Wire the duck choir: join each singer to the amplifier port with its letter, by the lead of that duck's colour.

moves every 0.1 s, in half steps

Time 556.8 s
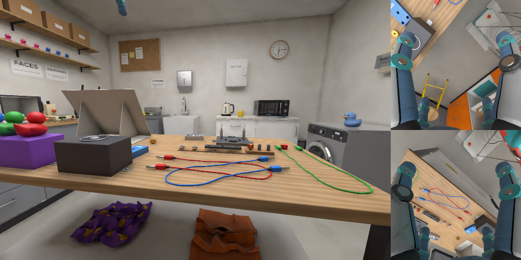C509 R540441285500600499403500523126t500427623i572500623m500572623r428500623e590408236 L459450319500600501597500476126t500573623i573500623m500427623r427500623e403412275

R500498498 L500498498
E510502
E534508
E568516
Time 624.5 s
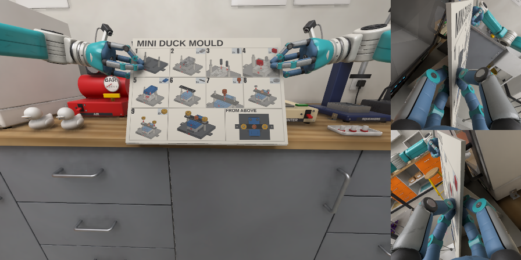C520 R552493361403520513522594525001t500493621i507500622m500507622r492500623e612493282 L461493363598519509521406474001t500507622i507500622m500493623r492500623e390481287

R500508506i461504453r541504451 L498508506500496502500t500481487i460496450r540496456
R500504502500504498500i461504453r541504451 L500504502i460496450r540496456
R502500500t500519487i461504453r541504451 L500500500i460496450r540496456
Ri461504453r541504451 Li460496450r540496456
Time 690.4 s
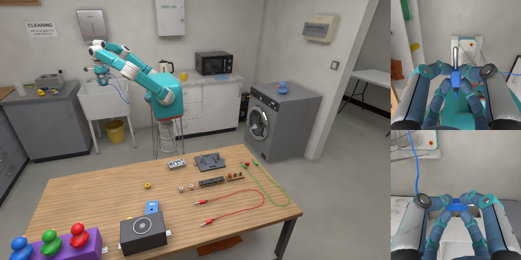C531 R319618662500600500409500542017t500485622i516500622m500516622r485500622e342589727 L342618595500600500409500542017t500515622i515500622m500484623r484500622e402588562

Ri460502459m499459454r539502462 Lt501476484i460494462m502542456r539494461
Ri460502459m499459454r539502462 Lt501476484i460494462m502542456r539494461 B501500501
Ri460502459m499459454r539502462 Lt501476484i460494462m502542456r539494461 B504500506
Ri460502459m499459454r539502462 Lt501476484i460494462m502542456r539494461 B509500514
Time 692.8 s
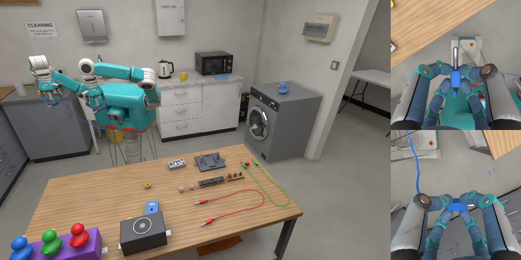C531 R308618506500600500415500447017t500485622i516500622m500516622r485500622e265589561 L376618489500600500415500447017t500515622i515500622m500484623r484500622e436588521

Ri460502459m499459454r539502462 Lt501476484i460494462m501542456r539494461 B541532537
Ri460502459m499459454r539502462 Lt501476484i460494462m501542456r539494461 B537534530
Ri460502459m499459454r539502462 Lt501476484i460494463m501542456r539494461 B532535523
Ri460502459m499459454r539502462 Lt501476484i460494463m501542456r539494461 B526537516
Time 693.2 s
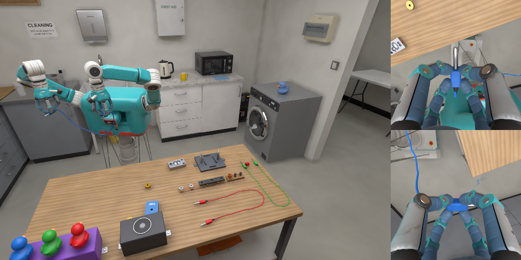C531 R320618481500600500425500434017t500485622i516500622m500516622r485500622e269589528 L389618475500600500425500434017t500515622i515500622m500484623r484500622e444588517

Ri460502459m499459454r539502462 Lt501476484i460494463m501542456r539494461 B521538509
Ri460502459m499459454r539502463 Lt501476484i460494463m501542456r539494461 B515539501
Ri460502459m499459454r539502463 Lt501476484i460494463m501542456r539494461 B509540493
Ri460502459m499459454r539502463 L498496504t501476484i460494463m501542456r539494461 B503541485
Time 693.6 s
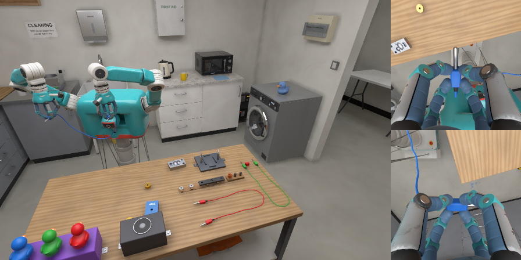C531 R326618470500600500430500429017t500485622i516500622m500516622r485500622e272589513 L396618469500600500430500429017t500515622i515500622m500484623r484500622e448588515

Ri460502459m499459454r539502463 Lt501476484i460494463m501542456r539494461 B502542487
R496496506i460502458m499459454r539502462 Lt501476484i460494463m501542456r539494461 B505541508
Ri460502458m499459454r539502462 L504498500t501476484i460494463m501542456r539494461 B511541524
R506500492i460502459m499459454r539502463 Lt501476484i460494463m501542456r539494461 B517542534
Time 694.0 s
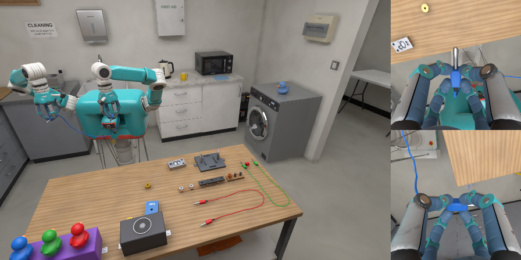C531 R332618465500600499434500425017t500485622i516500622m500516622r485500622e276589504 L402618468500600499434500425017t500515622i515500622m500484623r484500622e451588515

Ri460502459m499459454r539502463 L502500498t501476484i460494463m501542456r539494461 B520542541
Ri460502459m499459454r539502463 L500496502t501476484i460494463m501542456r539494461 B521544540
Ri460502459m499459454r539502463 Lt501476484i460494463m501542456r539494461 B518546530
R502498500i460502459m499459454r539502463 Lt501476484i460494463m501542456r539494461 B513547517
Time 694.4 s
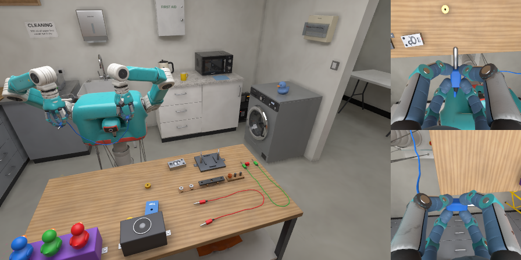C531 R352618449500600500449500414017t500485622i516500622m500516622r485500622e290589479 L421618465500600500449500414017t500515622i515500622m500484623r484500622e460588521

Ri460502459m499459454r539502463 Lt501476484i460494463m501542456r539494461 B506549499
Ri460502459m499459454r539502463 L494494507t501476484i460494463m501542456r539494461
Ri460502459m499459454r539502463 Lt501476484i460494463m501542456r539494461
Ri460502459m499459454r539502463 Lt501476484i460494463m501542456r539494461
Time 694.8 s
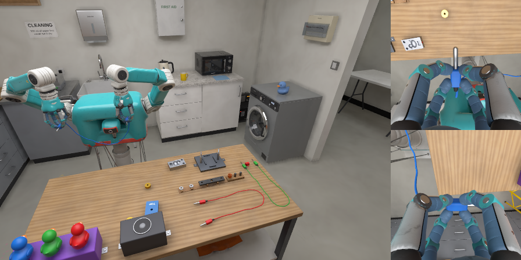C531 R349618448500600500446500416017t500485622i516500622m500516622r485500622e288589479 L418618461500600500445500416017t500515622i515500622m500484623r484500622e459588515

Ri460502459m499459454r539502463 Lt501476484i460494463m501542456r539494461
Ri460502459m499459454r539502463 Lt501476484i460494463m501542456r539494461
Ri460502459m499459454r539502463 Lt501476484i460494463m501542456r539494461
Ri460502459m499459454r539502463 Lt501476484i460494463m501542456r539494461
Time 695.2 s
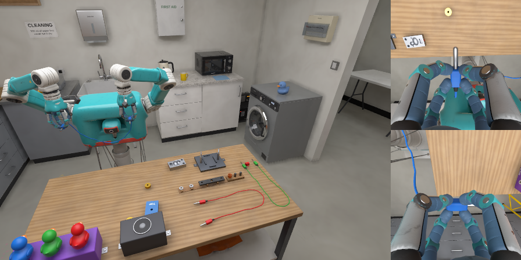C531 R354618447500600500449500414017t500485622i516500622m500516622r485500622e291589476 L422618463500600500449500414017t500515622i515500622m500484623r484500622e461588520

Ri460502459m499459454r539502463 Lt501476484i460494463m501542456r539494461
Ri460502458m499459454r539502463 Lt501476484i460494463m501542456r539494461
Ri460502458m499459454r539502463 Lt501476484i460494463m501542456r539494461 B500500500
Ri460502458m499459454r539502463 Lt501476484i460494463m501542456r539494461
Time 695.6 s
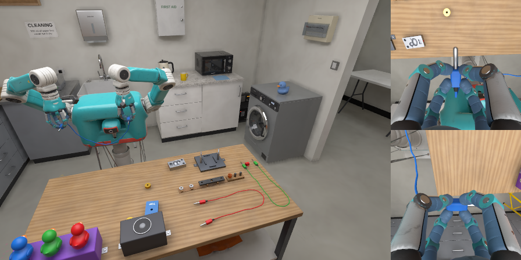C531 R352618447500600500448500415017t500485622i516500622m500516622r485500622e290589477 L420618462500600500448500415017t500515622i515500622m500484623r484500622e460588518

R502498500i460502458m499459454r539502463 L502498500t501476484i460494463m501542456r539494461
R508498500500498500500i460502458m499459454r539502463 L507498506500498500500t501476484i460494463m501542456r539494461
Ri460502458m499459454r539502463 Lt501476484i460494463m501542456r539494461
R497496505500500500500i460502458m499459454r539502463 L497494505500500500500t501476484i460494463m501542456r539494461
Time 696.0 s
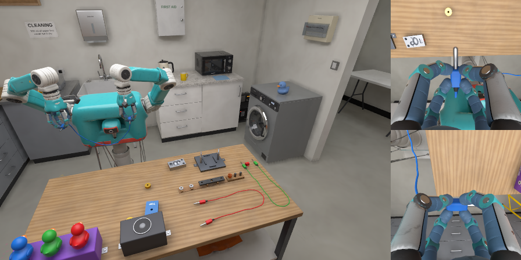C531 R354618447500600500450500413017t500485622i516500622m500516622r485500622e291589476 L422618463500600500450500414017t500515622i515500622m500484623r484500622e461588520

R494498500500502500500i460502458m499459454r539502463 L495498497500502500500t501476484i460494463m501542456r539494461
R496498499i460502458m499459454r539502463 Lt501476484i460494463m501542456r539494461
R496498501i460502458m499459454r539502463 L498498500t501476484i460493463m501542456r539494461
Ri460502458m499459454r539502463 Lt501476484i460493463m501542456r539494461
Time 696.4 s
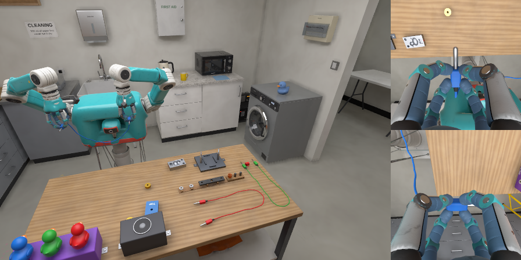C531 R353618447500600500449500414017t500485622i516500622m500516622r485500622e290589476 L422618463500600500449500414017t500515622i515500622m500484623r484500622e460588519

Ri460502458m499459454r539502463 Lt501476484i460493463m501542456r539494461
Ri460502458m499459454r539502463 Lt501476484i460493463m501542456r539494461
Ri460502458m499459454r539502463 Lt501476484i460493463m501542456r539494461
Ri460502458m499459454r539502463 Lt501476484i460493463m501542456r539494461
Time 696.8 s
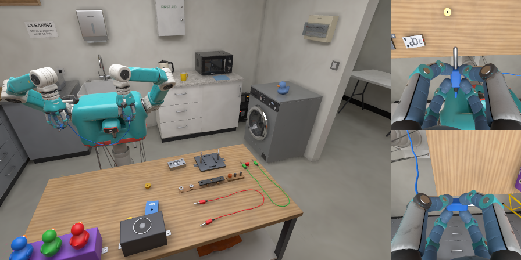C531 R353618447500600500449500414017t500485622i516500622m500516622r485500622e290589476 L421618463500600500449500414017t500515622i515500622m500484623r484500622e460588519

Ri460502458m499459454r539502463 Lt501476484i460493463m501542456r539494461
Ri460502458m499459454r539502463 Lt501476484i460493463m501542456r539494461
Ri460502458m499459454r539502463 Lt501476484i460493463m501542456r539494461
Ri460502458m499459454r539502463 Lt501476484i460493463m501542456r539494461
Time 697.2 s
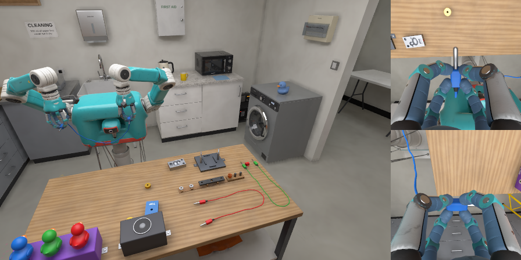C531 R353618447500600500449500414017t500485622i516500622m500516622r485500622e290589476 L421618463500600500449500414017t500515622i515500622m500484623r484500622e460588519

Ri460502458m499459454r539502463 Lt501476484i460493463m501542456r539494461
Ri460502458m499459454r539502463 Lt501476484i460493463m501542456r539494461
Ri460502458m499459454r539502463 Lt501476484i460493463m501542456r539494461
Ri460502458m499459454r539502463 Lt501476484i460493463m501542456r539494461
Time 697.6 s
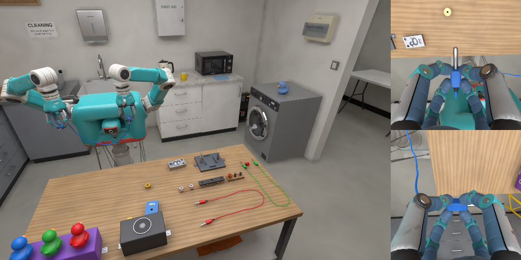C531 R353618447500600500449500414017t500485622i516500622m500516622r485500622e290589476 L421618463500600500449500414017t500515622i515500622m500484623r484500622e460588519

Ri460502458m499459454r539502463 Lt501476484i460493463m501542456r539494461
Ri460502458m499459454r539502463 Lt501476484i460493463m501542456r539494461
Ri460502458m499459454r539502463 Lt501476484i460493463m501542456r539494461
Ri460502458m499459454r539502463 Lt501476484i460493463m501542456r539494461
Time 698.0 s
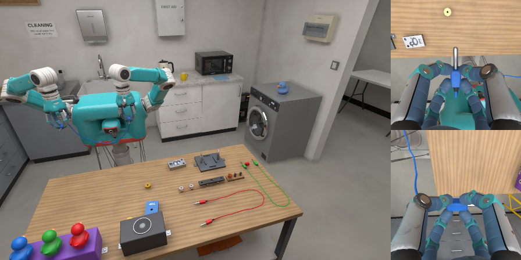C531 R353618447500600500449500414017t500485622i516500622m500516622r485500622e290589476 L421618463500600500449500414017t500515622i515500622m500484623r484500622e460588519

Ri460502458m499459454r539502463 Lt501476484i460493463m501542456r539494461
Ri460502458m499459454r539502463 Lt501476484i460493463m501542456r539494461
Ri460502458m499459454r539502463 Lt501476484i460493463m501542456r539494461
Ri460502458m499459454r539502463 Lt501476484i460493463m501542456r539494461
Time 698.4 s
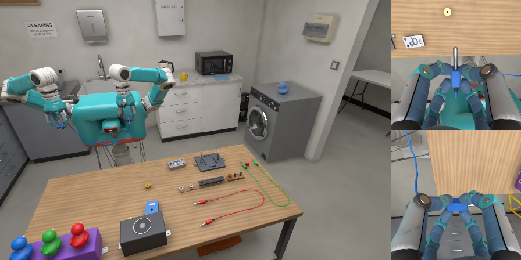C531 R353618447500600500449500414017t500485622i516500622m500516622r485500622e290589476 L421618463500600500449500414017t500515622i515500622m500484623r484500622e460588519

Ri460502458m499459454r539502463 Lt501476484i460493464m501542456r539494461
Ri460502458m499459454r539502463 Lt501476484i460493464m501542456r539494461
Ri460502458m499459454r539502463 Lt501476484i460493464m501542456r539494461
Ri460502458m499459454r539502463 Lt501476484i460493464m501542456r539494461
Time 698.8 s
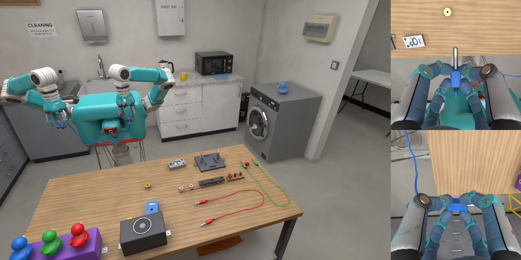C531 R353618447500600500449500414017t500485622i516500622m500516622r485500622e290589476 L421618463500600500449500414017t500515622i515500622m500484623r484500622e460588519

Ri460502458m499459454r539502463 Lt501476484i460493464m501542456r539494461
Ri460502458m499459454r539502463 Lt501476484i460493464m501542456r539494461
Ri460502458m499459454r539502463 Lt501476484i460493464m501542456r539494461
R500498502i460502458m499459454r539502463 L500498502t501476484i460493464m501542456r539494461
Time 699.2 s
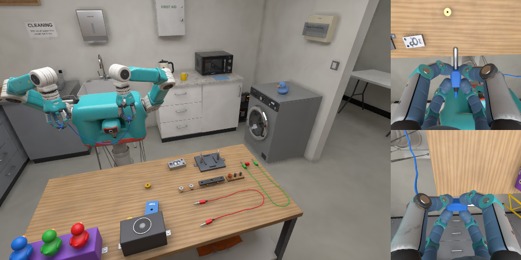C531 R353618447500600500449500414017t500485622i516500622m500516622r485500622e290589476 L421618463500600500449500414017t500515622i515500622m500484623r484500622e460588519

R499518496i460502458m499459454r539502463 L497520495t501476484i460493464m501542456r539494461
R498546485i460502458m499459454r539502463 L495548488t501476484i460493464m501542456r539494461
R496572474i460502458m499459454r539502463 L493572480500498500500i460493464m501542456r539494461
R496586468500498500500i460502458m499459454r539502463 L490584475i460493464m501542456r539494461
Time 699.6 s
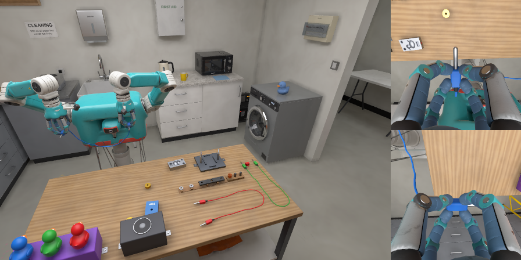C531 R353627444500600500449500414017t500485622i516500622m500516622r485500622e288593473 L420627460500600500450500414017t500515622i515500622m500484623r484500622e462592517

R494592468i460502458m499459454r539502463e483536475 L490590475500498500500i460493464m501542456r539494461
R493594469500498500500i460502458m499459454r539502464e487536476 L490594475i460493464m501542456r539494461
R493594469500498500500i460502458m499459454r539502464e492538475 L490594475500498500500i460493464m501542456r539494461
R494594468500498500500i460502458m499459454r539502464 L490594473i460493464m501542456r539494461
